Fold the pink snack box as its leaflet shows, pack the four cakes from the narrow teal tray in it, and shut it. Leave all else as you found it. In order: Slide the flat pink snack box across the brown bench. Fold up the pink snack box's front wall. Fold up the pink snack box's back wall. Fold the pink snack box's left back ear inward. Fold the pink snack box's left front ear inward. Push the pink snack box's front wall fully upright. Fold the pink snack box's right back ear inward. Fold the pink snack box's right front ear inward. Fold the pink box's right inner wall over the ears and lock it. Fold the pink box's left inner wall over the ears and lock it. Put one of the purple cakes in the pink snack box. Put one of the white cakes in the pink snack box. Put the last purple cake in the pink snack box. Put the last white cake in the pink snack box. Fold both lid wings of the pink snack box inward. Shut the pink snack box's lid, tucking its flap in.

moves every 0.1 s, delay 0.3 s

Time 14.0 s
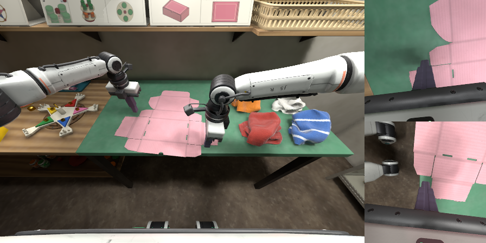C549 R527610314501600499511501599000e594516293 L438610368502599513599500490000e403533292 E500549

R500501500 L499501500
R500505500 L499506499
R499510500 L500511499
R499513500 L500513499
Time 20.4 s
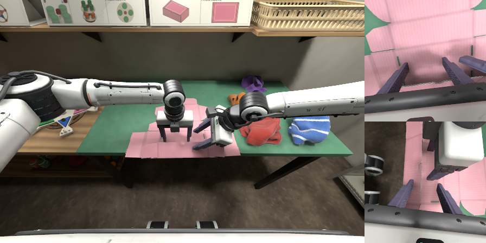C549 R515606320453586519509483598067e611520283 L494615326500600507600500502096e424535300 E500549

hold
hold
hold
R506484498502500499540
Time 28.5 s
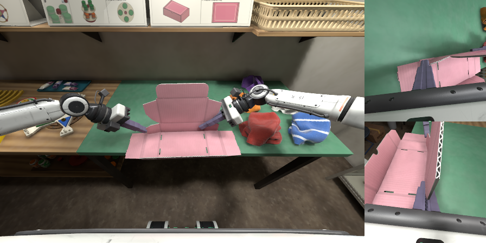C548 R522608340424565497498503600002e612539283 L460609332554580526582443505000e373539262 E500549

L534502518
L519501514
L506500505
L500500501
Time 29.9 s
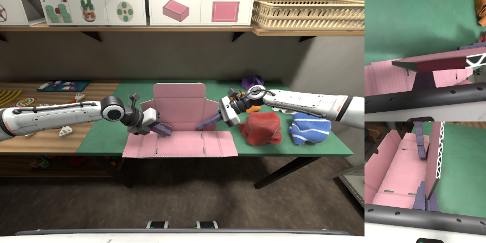C549 R519608339423564496498503600002e611539283 L485613333555580523582442504000e386542278 E500549

L483462475
L469477478
L458492480
L453500481
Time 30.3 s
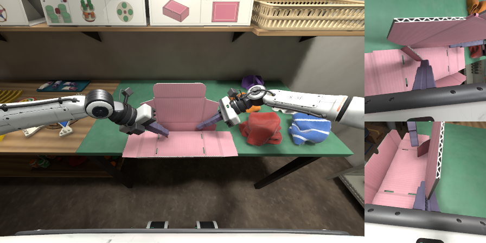C549 R519608339423564496498503600002e611539283 L483600324555580524582442504000e381537273 E500549

L453505480
L456513477
L462521474
L475527469
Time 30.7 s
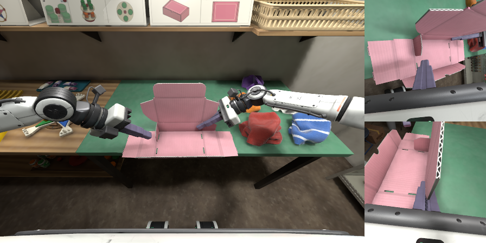C549 R519608339423564496498503600002e611539283 L467594315555580524582442504000e369534254 E500549

L491528466
L513525474
L528520487
L523511509
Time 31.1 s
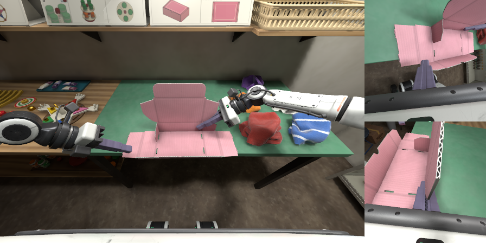C549 R519608339423564496498503600002e611539283 L451601305556580523581442504000e364534233 E500549

L511503529e506504534
L509501536
L514501535
L522502528
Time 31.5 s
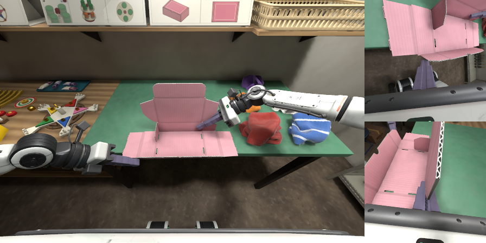C549 R519608339423564496498503600002e611539283 L458611298555580523582442504000e364536238 E500549

L529502520
R501503499 L534502509
L536501499
L534502488e514505522
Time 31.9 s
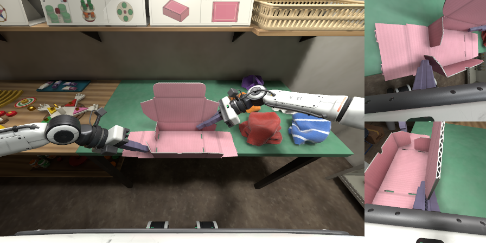C549 R519608339423564497499503600002e611539283 L465611312556580522582442504000e369538254 E500549

L528500483501500500540
L517487499502499502540
L507474516504498505540
L499472517507498509540
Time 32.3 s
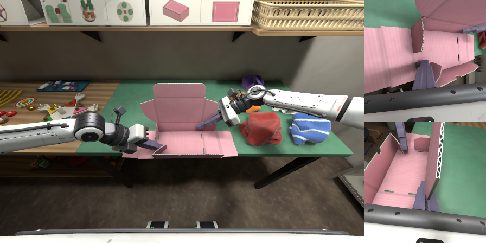C549 R519608339423564496498503600002e611539283 L480612312555580523582443504000e377541266 E500549

L494476511509497512540
L492477509510495513540e513482516
L491479509511495513540
L490487507512496513540
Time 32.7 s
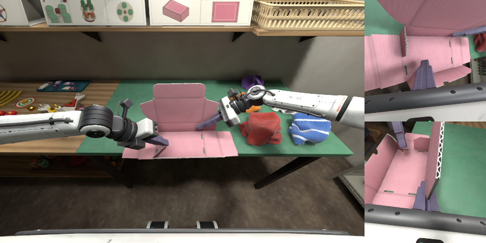C549 R519608339423564496498503600002e611539283 L484604315548583529586449502000e381538273 E500549

L488494505513497513525
L487498505513498512500
L487500504513498511500
L487501504514497512500
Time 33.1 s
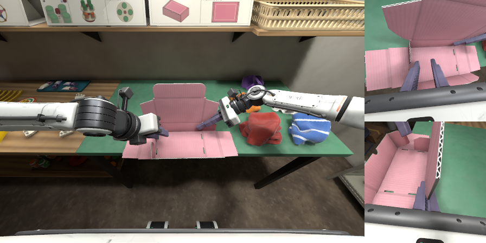C549 R519608339423564496498503600002e611539283 L480595319529584546594467501040e387532280 E500549

L487501504514497512500
Re501502499 L487501504513498512500e519503513
Re500498500 L487500504512498511500e519502513
L493499502508498506500
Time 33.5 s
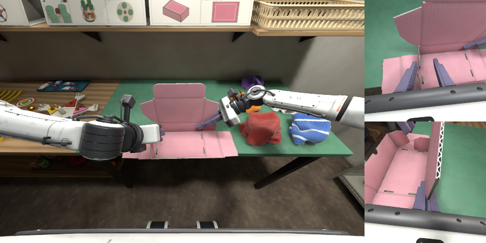C549 R519608339423564496498503600002e611539283 L474594321512576564599485500046e393533285 E500549

L498500500
hold
hold
hold
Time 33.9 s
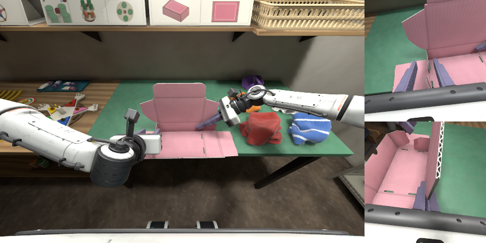C549 R519608339423564496498503600002e611538283 L470594322500564576600499501046e399534290 E500549

hold
hold
L501500501
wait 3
L500513503507500501492
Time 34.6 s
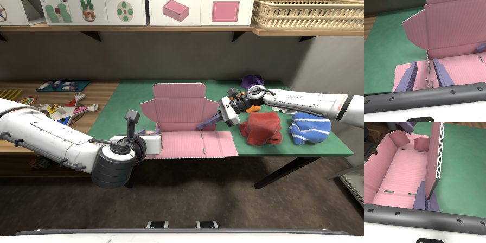C549 R519608339423564496498503600002e611538283 L470594322499564576600499502046e400534290 E500549

L501526506515500501500
L503530506517500500500
L503528505516501500494
L503523505510501500500e506531495
L503517506503500500490e496523492
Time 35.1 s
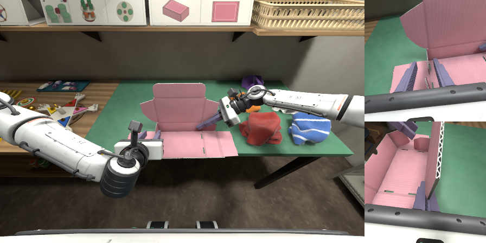C549 R519608339423564496498503600002e611538284 L470600324498556583600500502038e403541291 E500549

R501503499502500500500 L502508511500500500500
R501503499504500500500 L502501516500501500490
L502498519
L502498518
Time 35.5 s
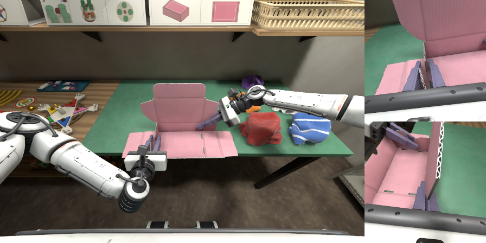C549 R519608339423564496498503600002e611538284 L471610326499542591600500501022e407554290 E500549

L502499511
hold
hold
L500500500500499500488
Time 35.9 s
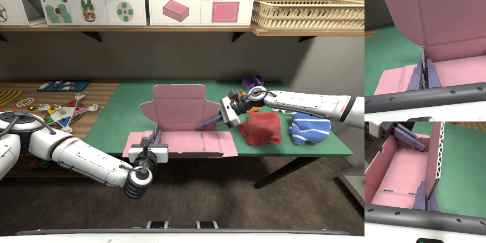C549 R519608338423564499498500600002e612538283 L472610334500542591600500500012e405553290 E500549

hold
hold
hold
hold
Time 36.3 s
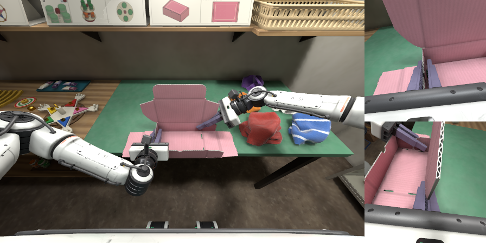C549 R519608338423564499498500600002e612538283 L472610334499542591600500501012e406553290 E500549

hold
hold
hold
R500503499500500500514
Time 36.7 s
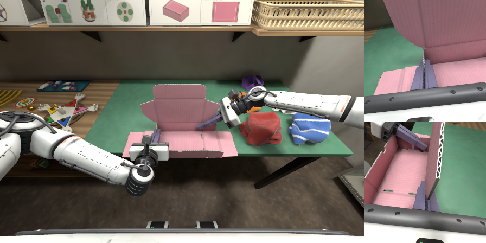C549 R519608338423564499498500600002e612538283 L472610334499542591600500502002e406553290 E500549

hold
hold
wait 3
R512495501
R531487502
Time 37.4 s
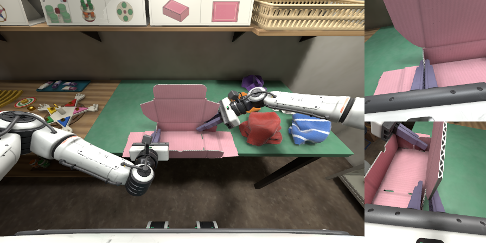C549 R519609338423564498498500600016e612538282 L472610334499542591600500501002e406553290 E500549

R544483502
R547486501
R542492501504496499484
R534499503511490496500
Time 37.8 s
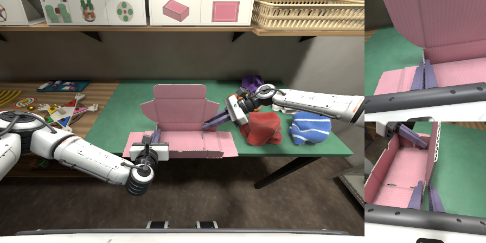C549 R528605339423564499498500600016e615537280 L472610334499542591600500501002e406553290 E500549

R522503504519483494500e502497498
R509505504526476492500e499495501
R502506504530473491500e499496501
R500506504532473490500
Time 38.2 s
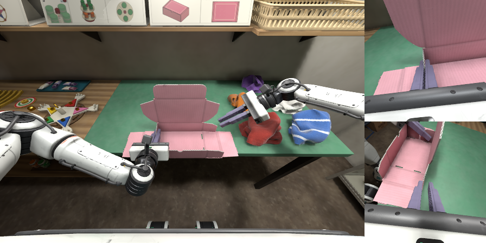C549 R545602340426567499488488599013e621536273 L472610334499542591600500501002e406553290 E500549

R500505504532473490500
R500504504531472491500
R501506504531473491500
R501505504531473491500
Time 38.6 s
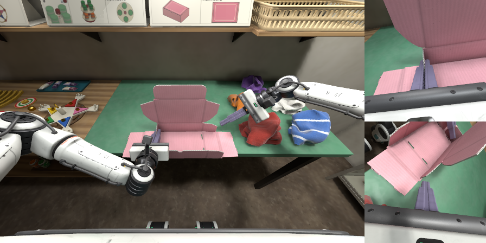C549 R547605341436576504447452570000e621535273 L472610334499542591600500501002e406553290 E500549

R492507503526477492500
R477511502517485495500e494501508
R473511491509492497500
R483506474
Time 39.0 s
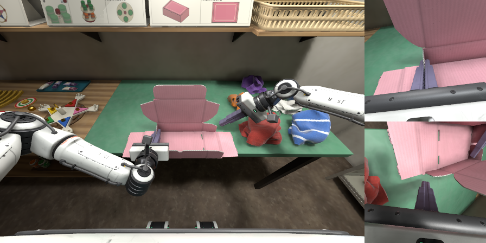C549 R546607343443580516421440515000e624536270 L472610334499542591600500501002e406553290 E500549

R485502465
R477502466
R467503475
R462503488
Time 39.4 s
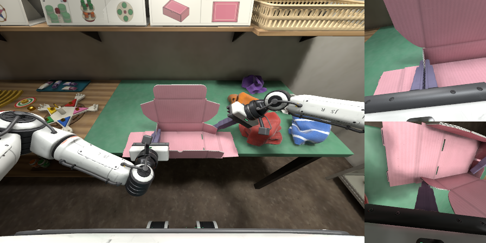C549 R537611336444580520418443499000e624536270 L472610334499542591600500501002e406553290 E500549

R460502502e478499527
R462503514e471500531
R473502517
R488501509
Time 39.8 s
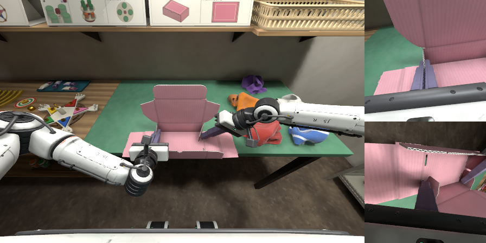C549 R522612328444580520418443499000e621535273 L472610334500542591600500501002e405552290 E500549

R498500503
hold
hold
hold
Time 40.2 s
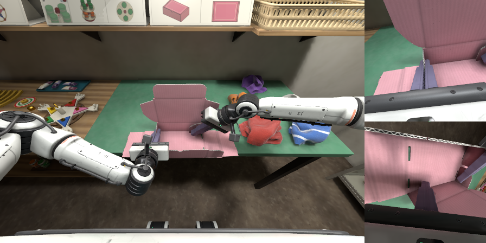C549 R513612333444580520418443499000e612535283 L472610334498542591600500502002e406553290 E500549

R499481488
R499463477
R507458474
R517462475
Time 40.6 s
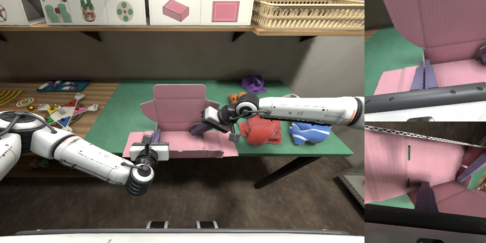C549 R513611332444580520418443499000e612535282 L472610334499542591600500502002e406553290 E500549

R531477478
R543492481e529498459
R548501482
R548505481
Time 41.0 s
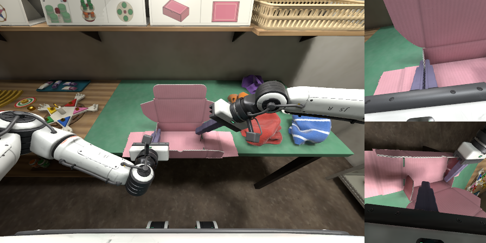C549 R518594321444580521418443499000e620528275 L472610334499542591600500501002e406553290 E500549

R545514478
R539521474
R526526468
R510528466
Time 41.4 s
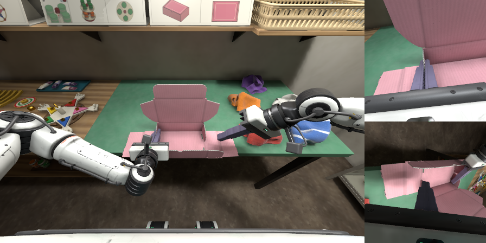C549 R539595313443580521418442499000e633529254 L472609334499542591600500501002e406552290 E500549

R488525474
R472520487
R476511509
R488503528e491497535
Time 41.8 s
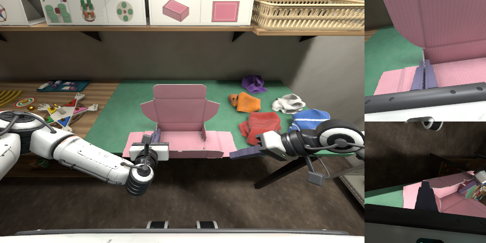C549 R548605301443580520418442499000e638533236 L472609334499542591600500501002e406552290 E500549

R491501535
R486501534
R477502527
R471502520501500500500
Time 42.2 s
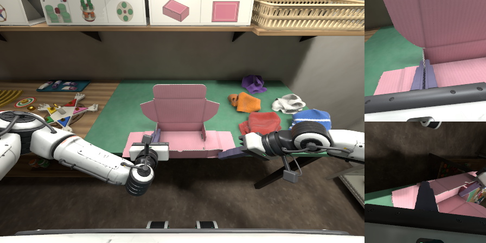C549 R538611305444580520418443499000e635534248 L472610334498542591600500502002e406553290 E500549

R467501509
R465501499
R466502488
R471500483
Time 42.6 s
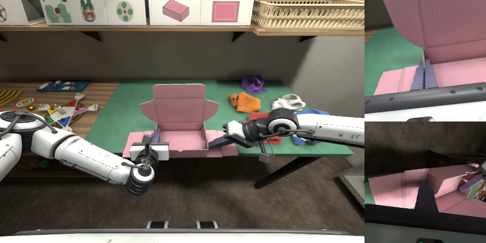C549 R527611315444580519418443499000e628534264 L472610334498542591600500502002e406553290 E500549

R483485498e490492512
R495469516
R508462519
R519463513
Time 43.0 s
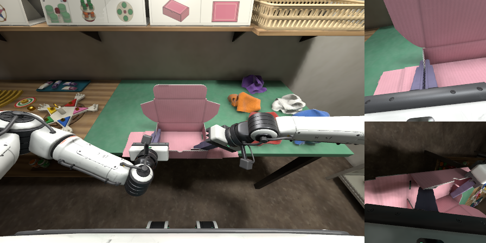C549 R514611311444580520418443499000e621536274 L472610334500542591600500500002e405552290 E500549

R532477507499500502500
R542493503499499503500
R547501500499499503500
R547502499499500503500
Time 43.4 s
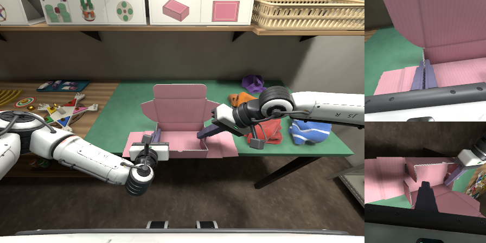C549 R517596318444580520418443499000e622528273 L472609334499542591600500501002e406552290 E500549

R547503499499500503500
R547503500499499502500
R546507500499499502500
R545512500499499502500
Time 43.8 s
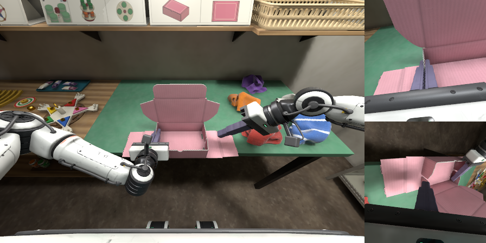C549 R537595318440578519421439499000e632531255 L472609334499542591600500501002e406552290 E500549

R542519500
R536523500
R521516500
R507506500
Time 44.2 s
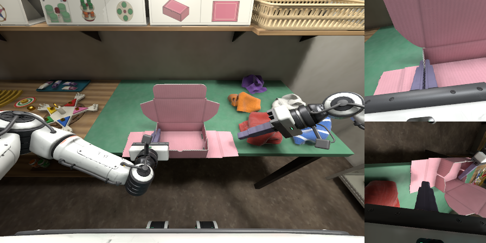C549 R560599318436575517424435499000e637533242 L472609334499542591600500501002e406552290 E500549

hold
hold
hold
hold
L499500500500500494500
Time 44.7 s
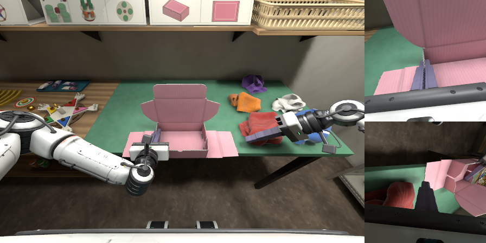C549 R568604318436575517424436499000e637534239 L472609334499542591600500501002e406552290 E500549

L497500500500500488500e484498491
L497500500500501486500
R498502500 L497500500500501487500
R487507499 L499500500500500492500
R474511499
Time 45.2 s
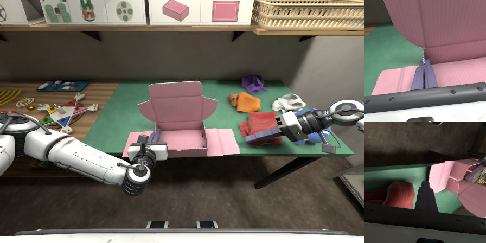C549 R568604318437575517423436499000e637534239 L471609334502542591600491502002e402552288 E500549

R468508499e497499516
R468500499500500500540 L500501500500500500500
R471488500501500500540 L501500500500500505500
R473480500500500500540 L502500500500500511500e515497511
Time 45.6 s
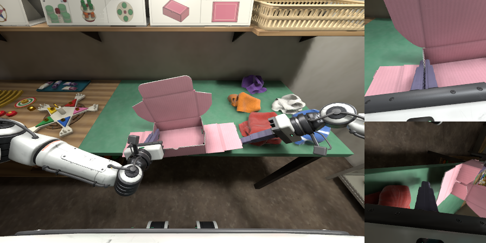C549 R564607318437576517423436499000e637535242 L471610334508541591598479501002e397553285 E500549

R471478499500500498540 L507501500500500512500
R471480500500500497540 L506501500500500510500
R467483500500500497530 L503501499500500507500
R466489500500500496500 L501501500
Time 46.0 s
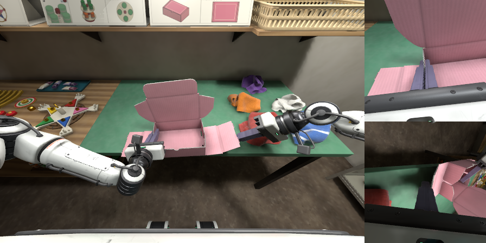C549 R549603318437576517423436499000e635533248 L471610335503542591599489501002e401552287 E500549

R466496499500500494500
R467503499500500492500e478488537
R471511499502501489500
R476514498504502487500 L500501500500499500500
